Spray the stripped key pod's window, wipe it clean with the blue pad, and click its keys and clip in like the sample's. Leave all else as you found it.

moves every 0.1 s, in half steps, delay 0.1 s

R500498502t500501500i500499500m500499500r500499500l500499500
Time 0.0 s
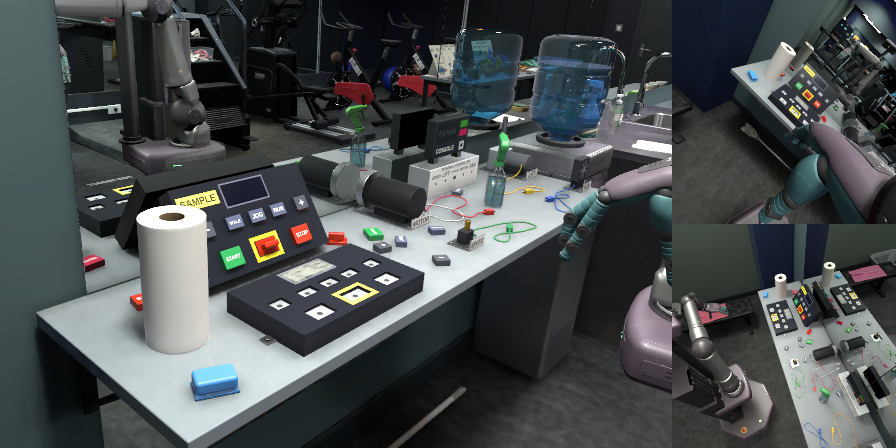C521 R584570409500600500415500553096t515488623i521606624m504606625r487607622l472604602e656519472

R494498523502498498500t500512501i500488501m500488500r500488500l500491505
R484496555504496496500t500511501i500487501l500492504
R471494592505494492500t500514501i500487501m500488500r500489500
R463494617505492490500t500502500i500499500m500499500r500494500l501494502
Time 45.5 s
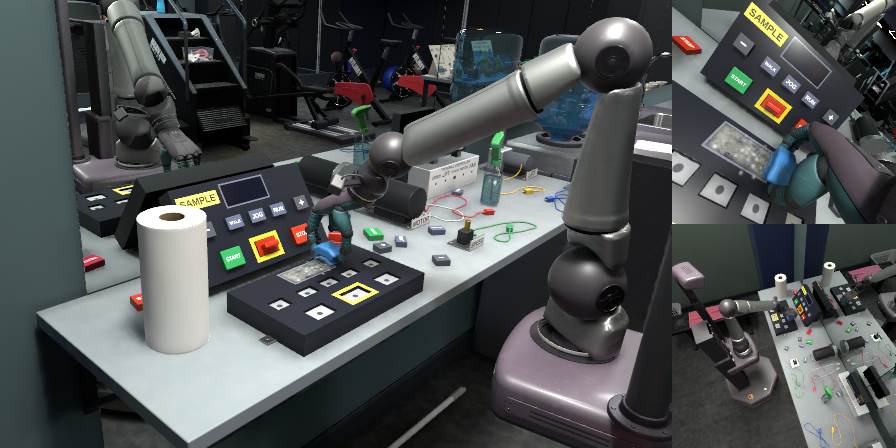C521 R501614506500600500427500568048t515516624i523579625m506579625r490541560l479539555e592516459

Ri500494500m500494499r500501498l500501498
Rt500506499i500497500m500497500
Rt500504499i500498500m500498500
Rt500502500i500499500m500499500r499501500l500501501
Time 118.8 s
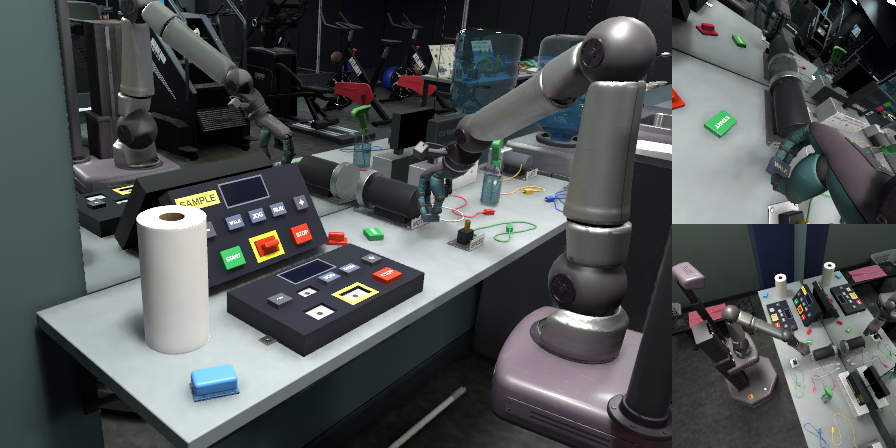C521 R557613565500600500468500595020t516529624i524564625m506563625r490541558l479540553e599516468

R417476382498480500500
R415482382498480500500
R415488382498480500500r500502499l500501499
R415494382500480500500
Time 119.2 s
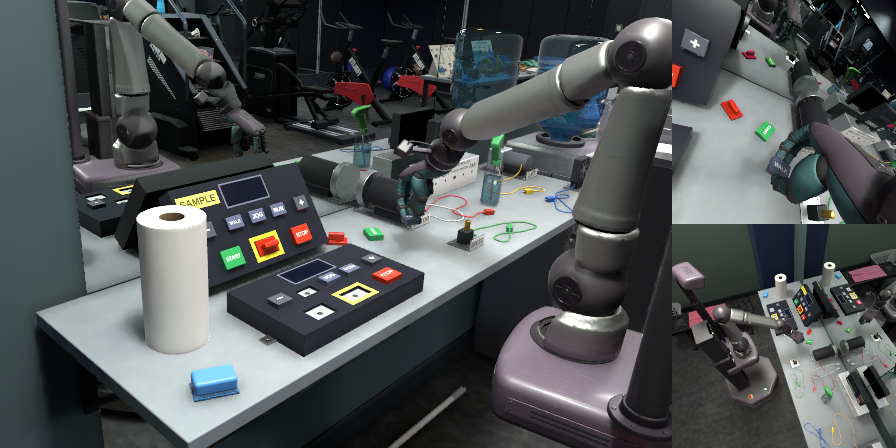C521 R541608544500600500457500590020t516529624i524564625m506563625r490542556l478541552e605516459

R415496380500480500500
R415498380500482500500
R413498380498482502500
R413500382498482502500
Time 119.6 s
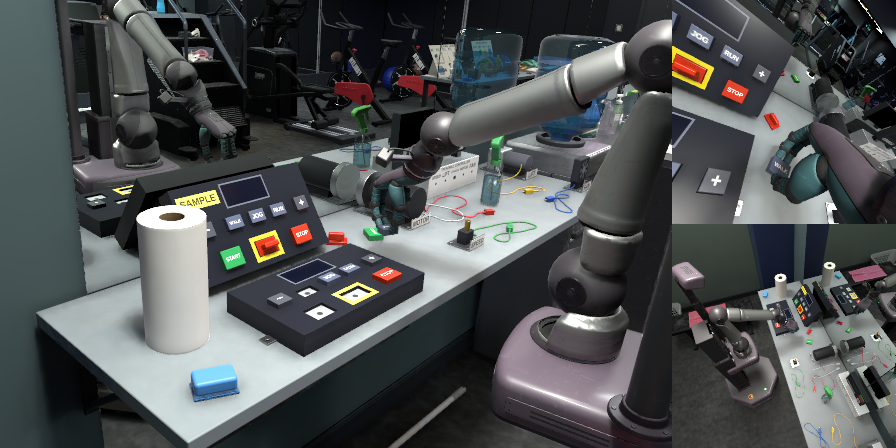C521 R527607524501600501448500585020t516529624i524564625m506563625r490543556l478542551e609516456

R415500382498480500500
R415500382500480500500
R415500382500480500500
R415500382500480502500
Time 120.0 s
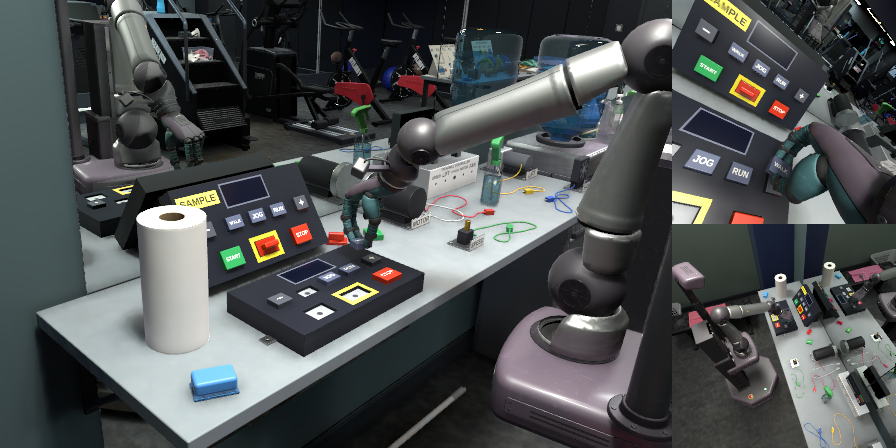C521 R513607505500600500439500579020t516529624i524564625m506563625r490543556l478542551e607516459

R415502384498480502500
R417504386498482500500
R430512401498484500500
R446522424500486500500
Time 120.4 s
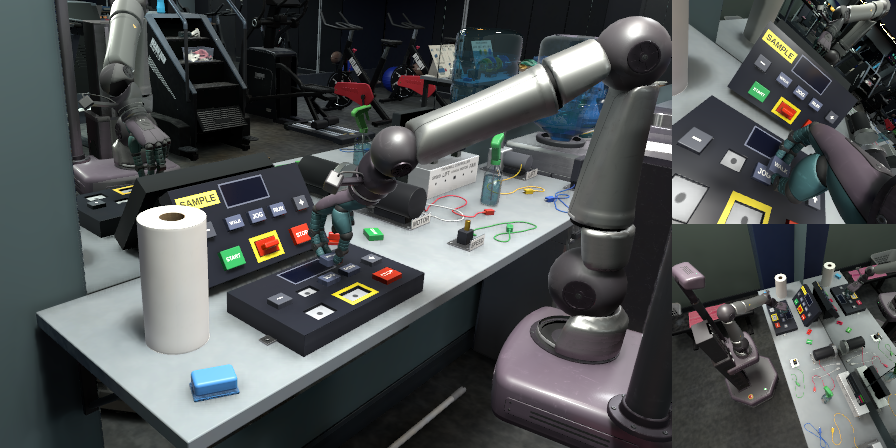C521 R499608487500600500431500572020t516529624i524564625m506563625r490543556l478542551e599516465

R466526452
R482524475500494502500
R495516488
hold
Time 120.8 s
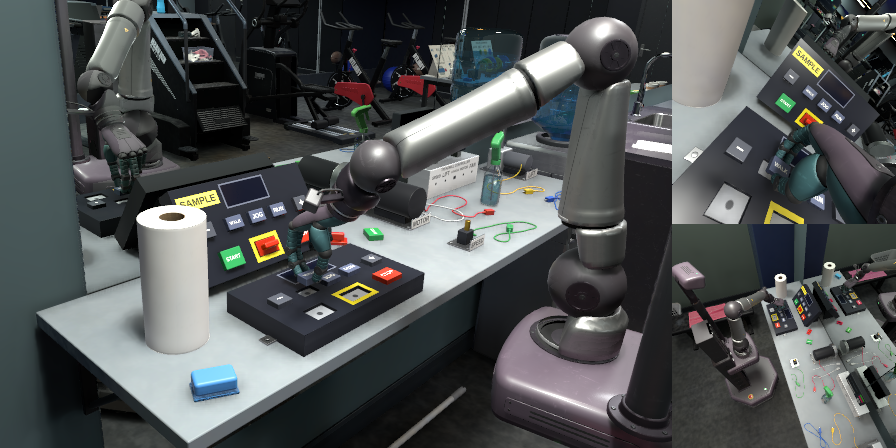C521 R492611476500600500427500568020t516529624i524564625m506563625r490543556l478542551e591517468

R502502500
hold
hold
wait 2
R504498502
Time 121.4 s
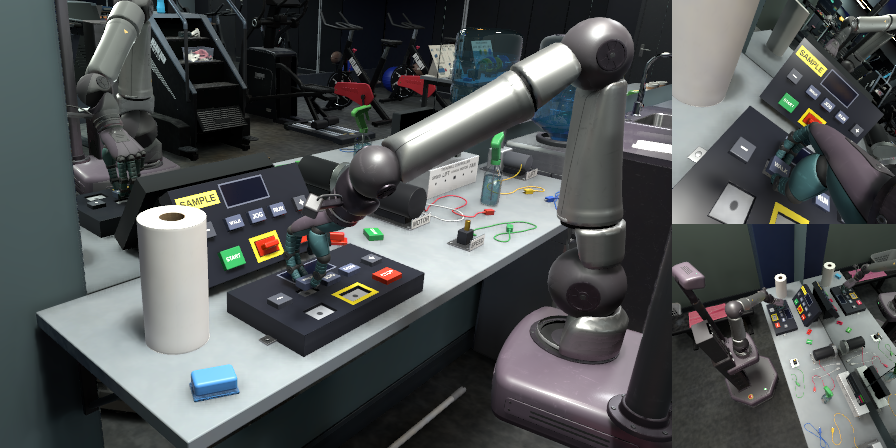C521 R491613476500600500426500567020t516529624i524564625m506563625r490543556l478542551e590517469

hold
R504498504
hold
R502498502
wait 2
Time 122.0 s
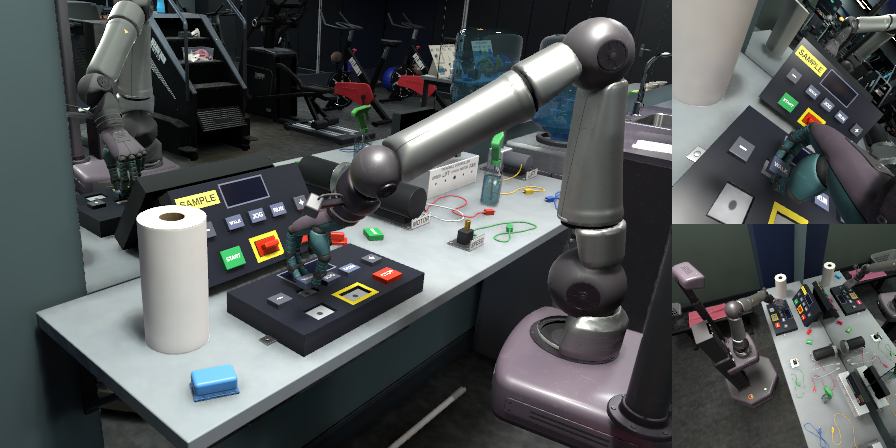C521 R492613476500600500426500567020t516529624i524564625m506563625r490543556l478542551e591517469

R500502500500494500500
R500508498500490500500
R500514500500490500500
R502516500
hold
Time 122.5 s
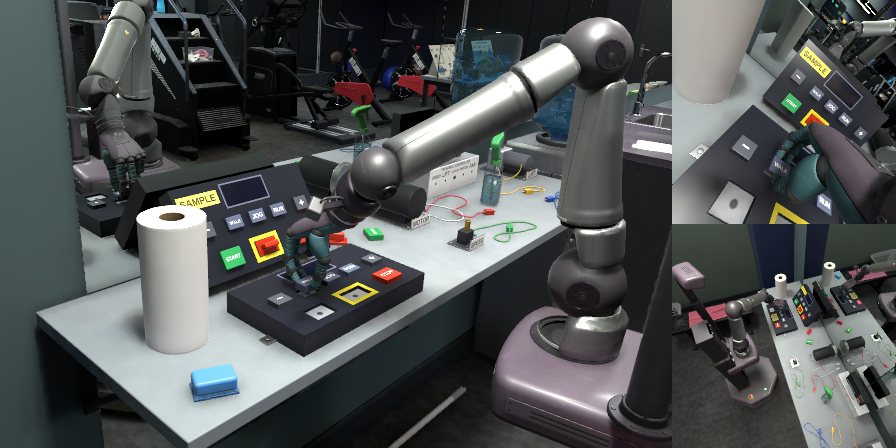C521 R491614476500600500423500564020t516529624i524564625m506563625r490543556l478542551e590517469

hold
hold
hold
R502502500t500510498i500495499m499494498
Rt500503499i500498499m500498499
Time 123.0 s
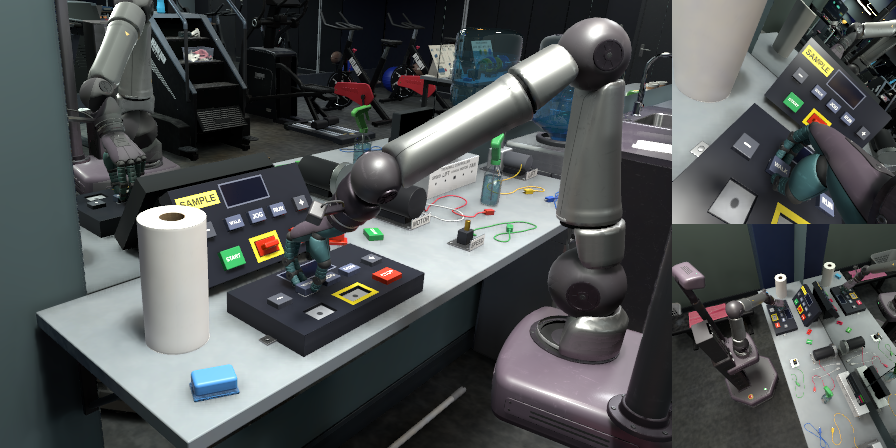C521 R491615476500600500423500564020t516529624i524564625m506563625r490543556l478542551e590517469

R502500502t500499500i500501500m500501500
R502494502t500497500i500504500m500503500
R502482500t500496500i500505500m500505500
R504472500498500498500
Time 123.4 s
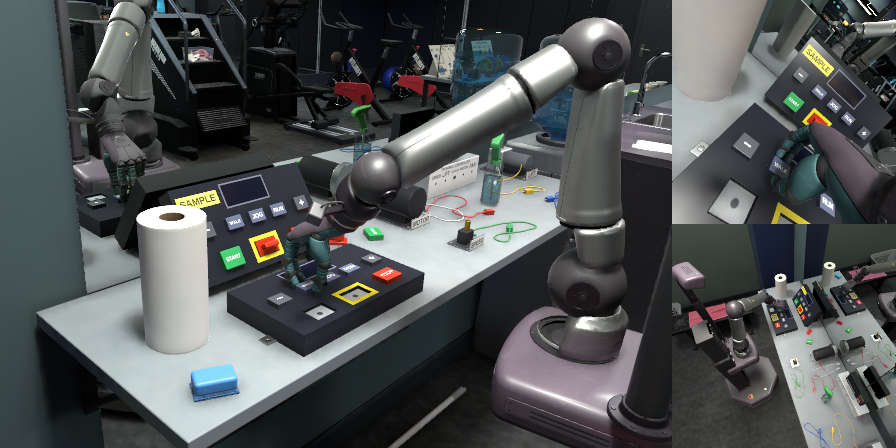C521 R491616476500600500423500564024t516527624i524566625m506565625r490543556l478542551e590517469

R512470493496500496500m500504500r500499502l500499501
R521474488493500492500i500501500m500503500r500498506l501498506
R527490482493500492500t500499500i500501500r500499504l500499504
R527506482493500492500r500497504l500499503
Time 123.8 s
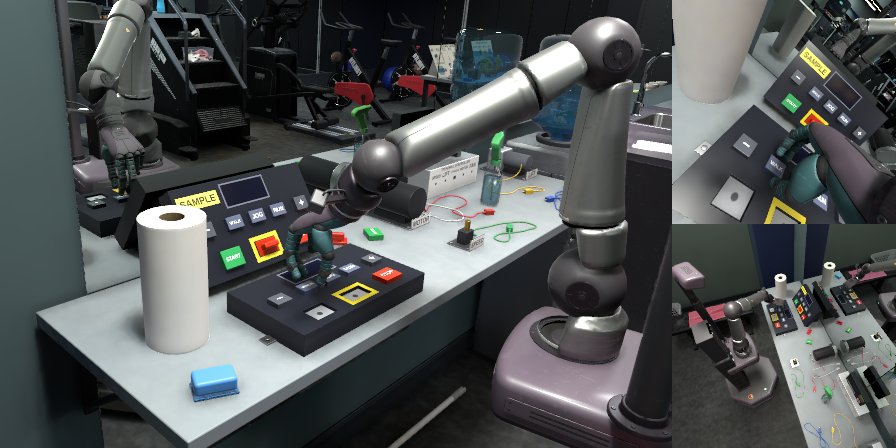C521 R493611475502600498423503564031t515524624i524570625m506570625r490542560l478540554e593516468

R521522488496500494500r500498504l500500502
R514528493
R508524497
Rr500500502l501500502
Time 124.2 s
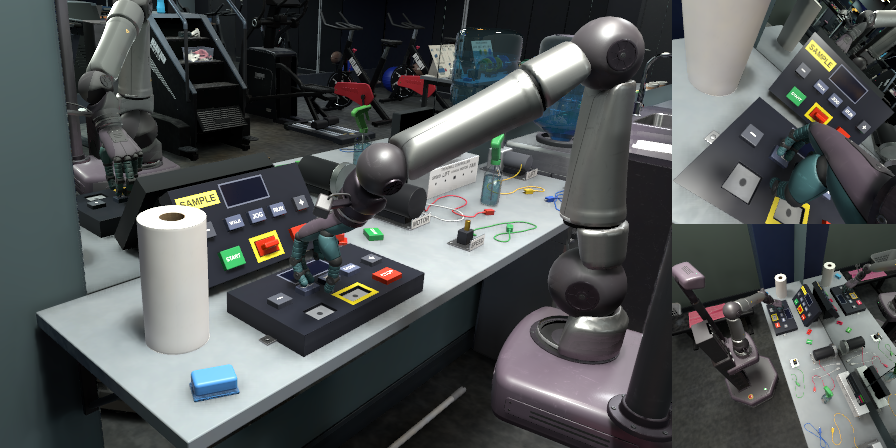C521 R496613473505600496423506563032t515523624i524570625m506571625r490539564l478540557e593516468

Ri500501501
Ri500501501r500501501
Rm500501501r500501501l500500501
Ri500502501
R507498508t500489500i500514501m500513501l500499501
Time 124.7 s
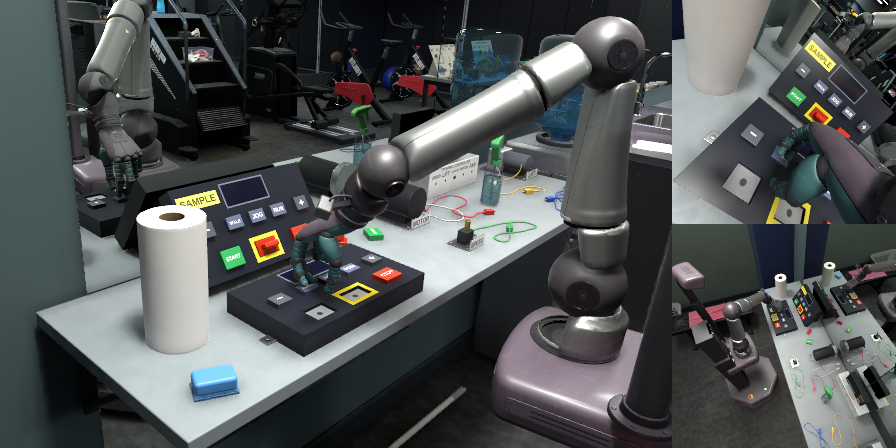C521 R496614473504600496423505563032t515523624i524570625m506571625r490540566l479540559e593516468

R510474519498504496500i500517501m500515501
R518462549500510498500i499518500m500516500
R527464584500516500500t500496500i500507500m500506500
R539478613502522502500i500498500m500499500
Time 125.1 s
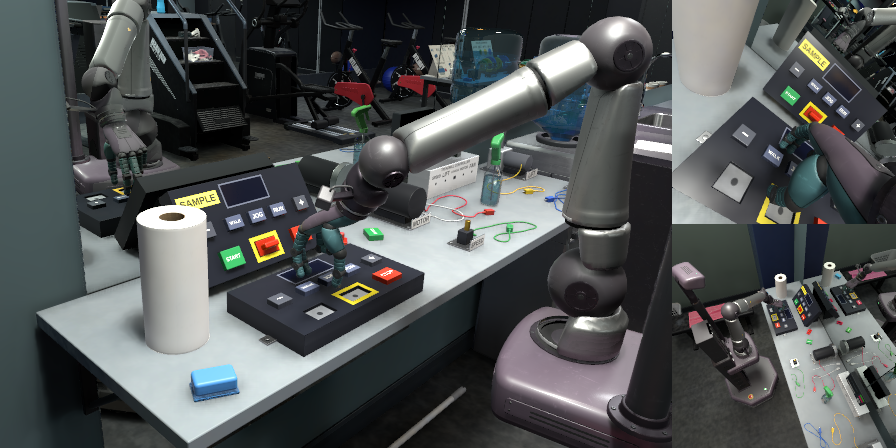C521 R497610477505600496425506566059t515513624i523587625m506586625r490540566l478539560e596516467

R544492629502526502500i500495500m500496500
R546498635502528502500m500496500
R547500637502528502500i500498500
R549500637502526502500
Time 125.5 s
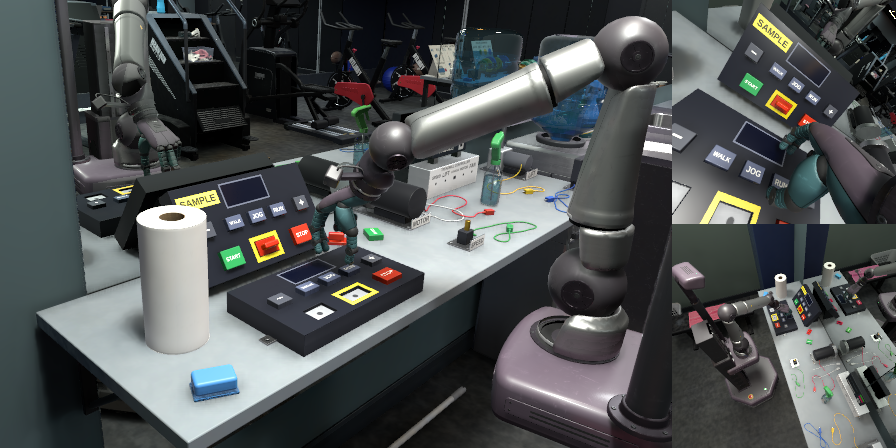C521 R504609497503600496435505575056t515512624i523583625m506583625r490540566l478539560e600516465

R549500637504526502500
R549500637504528502500
R547500637504528502500
R547500637504528502500
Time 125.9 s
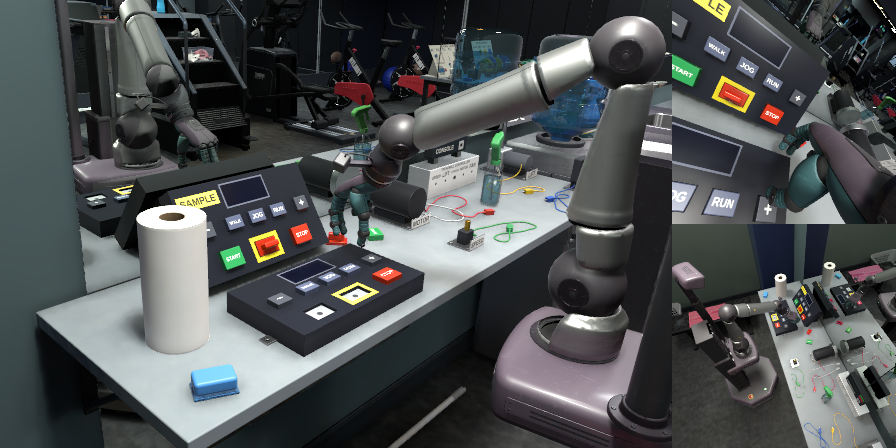C521 R511609519502600497447504585056t515512624i523582626m506582625r490540566l478539560e600516466

R547500637504528502500
R549500637504528502500
R546500635504526502500e478506548
R544500625502524502500e480508552
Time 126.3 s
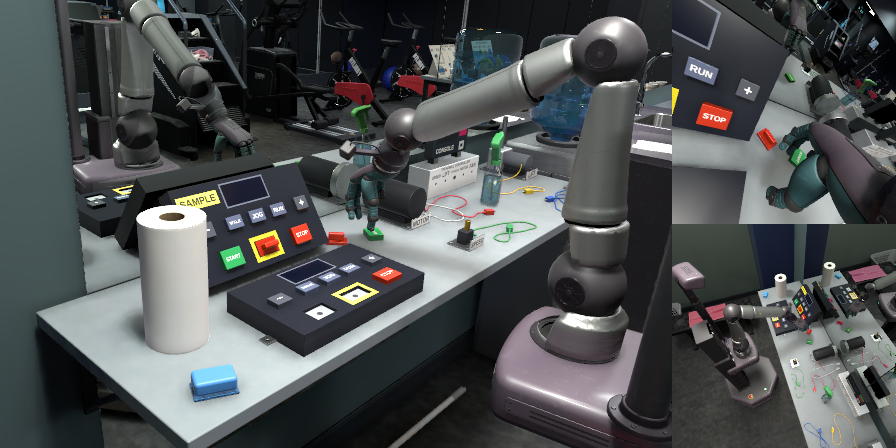C521 R518609541501600498460502592056t515512624i523582626m506582625r490540566l478539560e596516470

R541500611502522502500
R531502588502518502500
R523502560502512500500
R515504539502508500500
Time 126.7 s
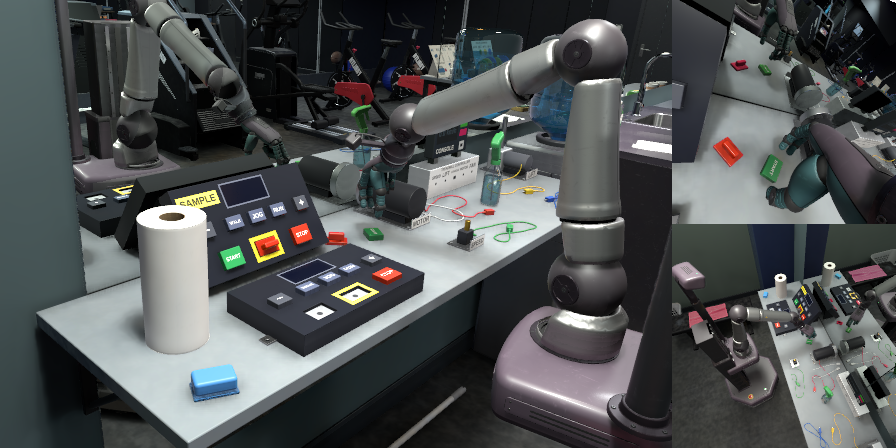C521 R524609558500600499471501596056t515512624i523582626m506582625r490540566l478539560e593518478

R510506523
R507506514
hold
R502502502500502500500
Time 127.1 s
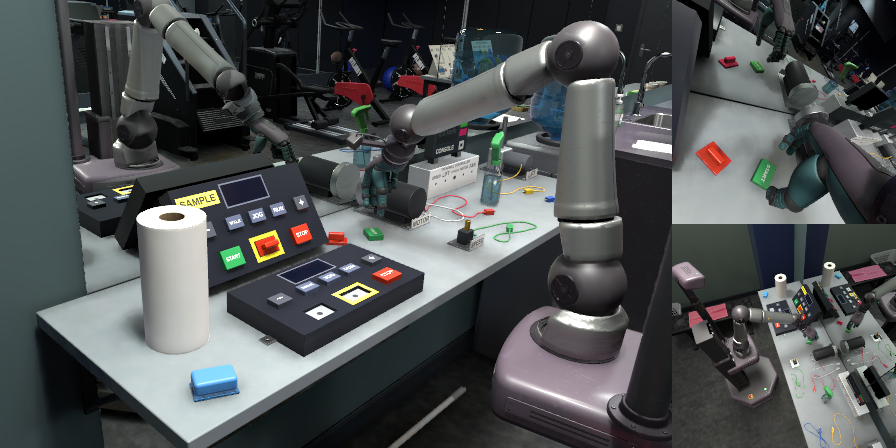C521 R525611562500600500474500596056t515512624i523582626m506582625r490540566l478539560e591518481

R502500500
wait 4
R502500498
hold
hold
R502498498
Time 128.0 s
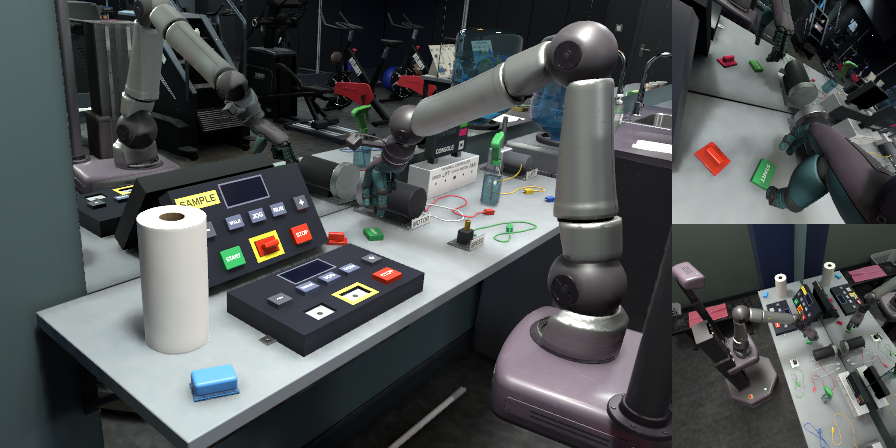C521 R525611563500600500475500597056t515512624i523582626m506582625r490540566l478539560e591518481

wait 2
R502526498
R502552500
R502570500
R502568500t500505500i500495500m500495500
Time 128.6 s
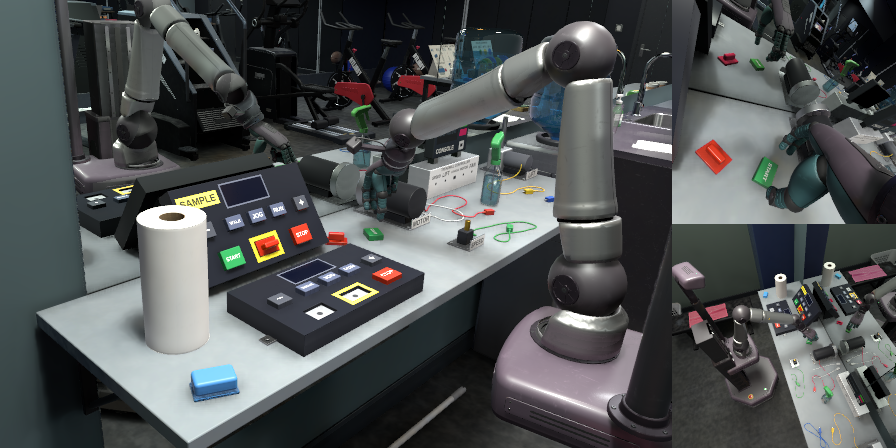C521 R525614562500600500475500597056t515512624i523582626m506582625r490540566l478539560e590519482

R502552500
R502534498i500495500m500495500
R502518500t500504500i500495500m500495500
Rt500504500i500495500m500495500
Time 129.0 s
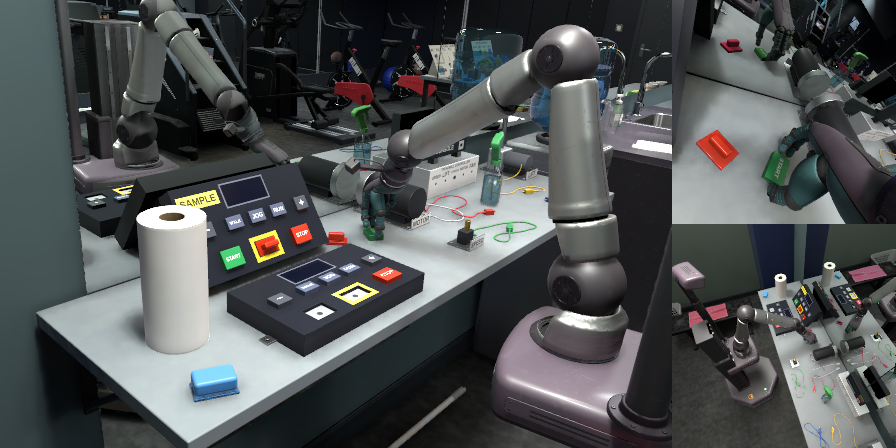C521 R525623562500600500475501597047t515516624i523578626m506577625r490540566l478539560e586520485

Ri500494500m500495500
Rt500499500i500499500m500499500
Rt500505499i500498499m500498499r500500499
Rt501512498i500496499m500496498r500500497l501501498
Rt501516498i499494499m500494498
Ri499493499r500500497l501501497
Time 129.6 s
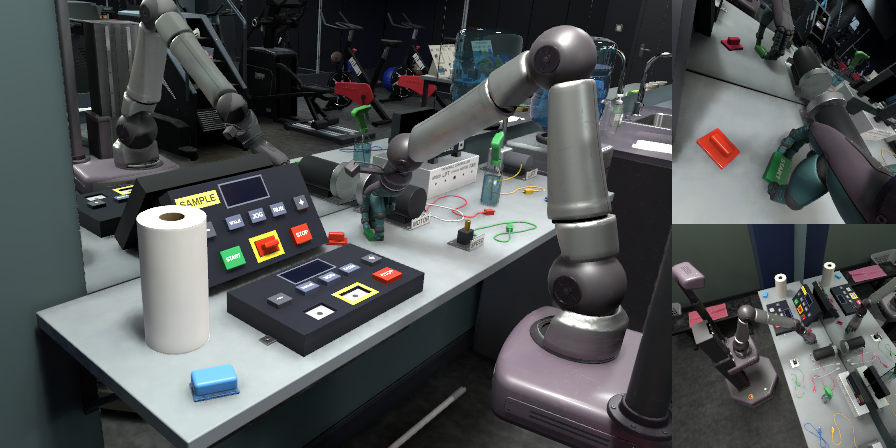C521 R525625562500600500475500597040t515518624i524573625m506573625r490540565l479539559e586521486

Ri499492499m500493499r500500497
Rm500492498r500500497l500500498
R502484496r500500497l500500498
R501456492500496502500r500500497l500500498
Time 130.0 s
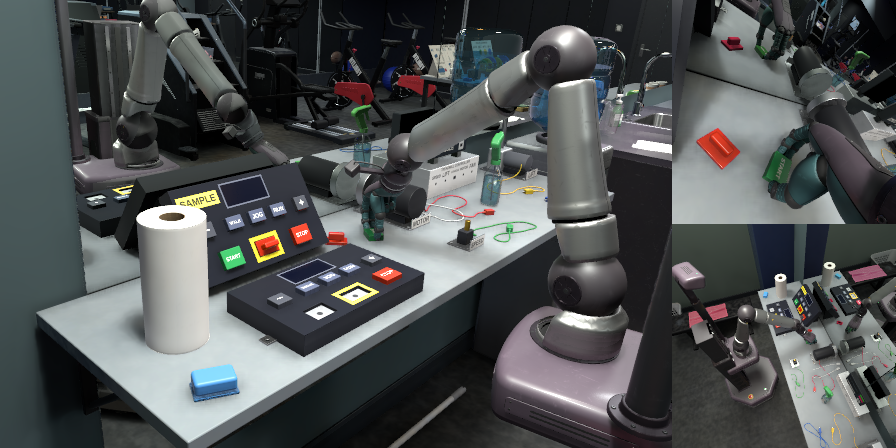C521 R525625562500600500475500597039t515519624i523573626m506573625r490540562l479540556e586521486

R494434472502484502500
R486428443500464500500t501515497m500493498r500501497l500501498
R477438411500446500500
R472450392500434500500
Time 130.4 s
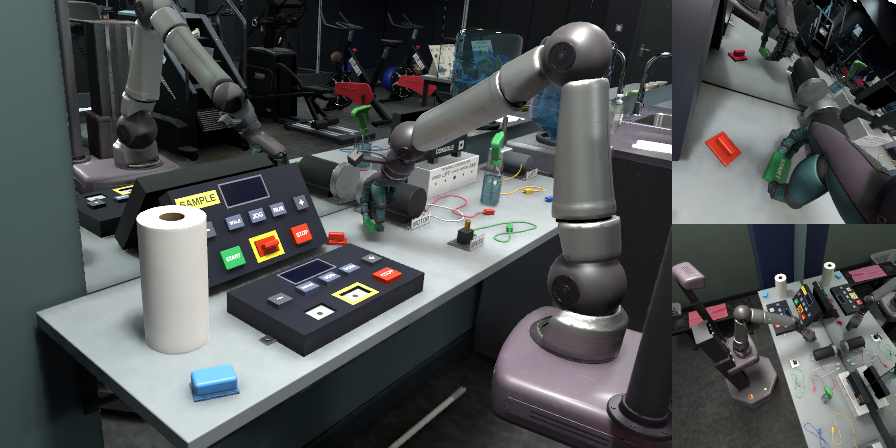C521 R524617559500600500467500595039t515519625i523573626m506573625r490540559l479540554e591518481

R471462382500430500500r499501499l500501498
R469470378500428500500
R469476378500426500500
R466482376500426500500r500501499
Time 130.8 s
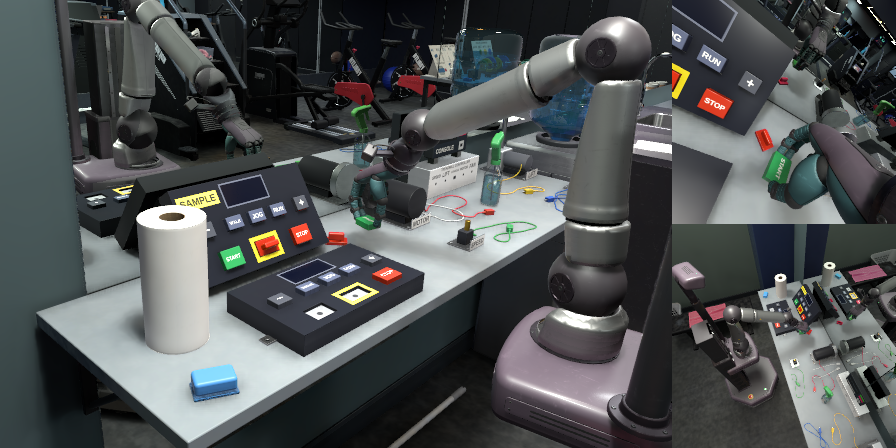C521 R520610541500600500435500576039t516519624i523573626m507573625r490542557l478542551e599516471

R466488376500424502500
R464492374498424502500
R466496374498426502500
R466498372498426500500
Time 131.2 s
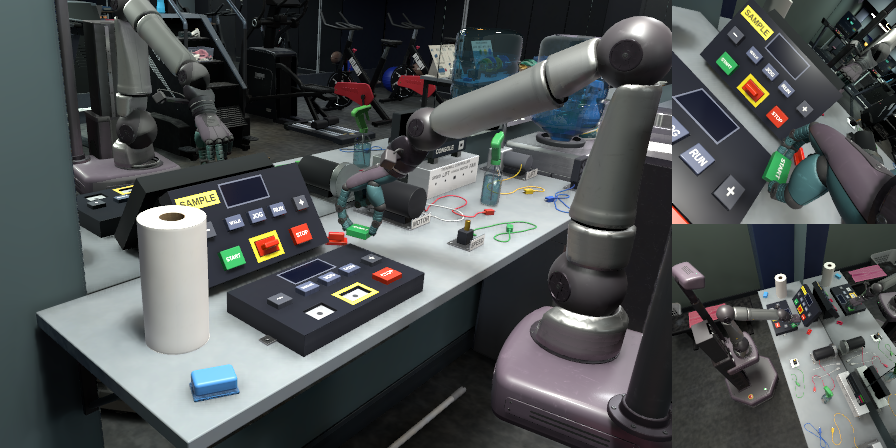C521 R514607521500600501410500544039t516519624i523573626m507573625r490542556l478542551e602516463

R466498372498426500500
R466500372498424500500
R466500372498424500500
R466500372498426500500
